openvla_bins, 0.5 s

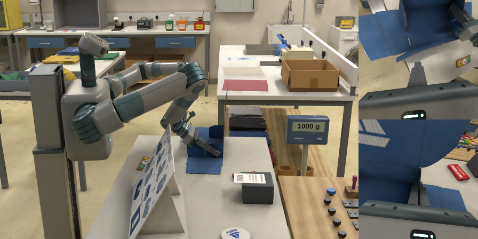R 170 151 1975, 82 56 9, -12 32 -94, 3. L 23 0 2211, -4 100 -1, -23 -2 -97, 0. Base. Camera 1617, -2 -95 -33

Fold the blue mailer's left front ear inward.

128 128 128 128 128 128 0 152 153 161 108 122 118 0 128 128 128
